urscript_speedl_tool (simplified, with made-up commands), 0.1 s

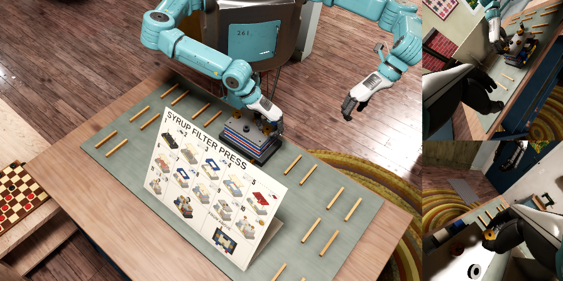R 149 875 716, -1 100 -1, 88 0 -48, 24, tips 15 27 124, 24 66 125, 6 65 125. L 400 802 719, 0 100 0, 87 0 50, 34, tips 15 -22 124, 21 -71 125, 4 -71 125. Base. Camera 1012, -3 79 61, 100 3 0

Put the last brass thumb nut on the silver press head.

right: speedl(in_tool([0.002, 0.000, 0.022, 0.00, 0.00, 0.00]), a=5)
right: rq_move(231)
right: set_thumb([0.000, 0.000, 0.000])
right: set_index([0.000, 0.000, 0.000])
right: set_middle([0.000, 0.000, 0.000])
left: speedl(in_tool([0.000, 0.000, 0.000, 0.00, 0.00, 0.00]), a=5)
left: rq_move(165)
left: set_thumb([0.000, 0.000, 0.000])
left: set_index([0.000, 0.000, 0.000])
left: set_middle([0.000, 0.000, 0.000])
set_base([0.000, 0.000, 0.00])
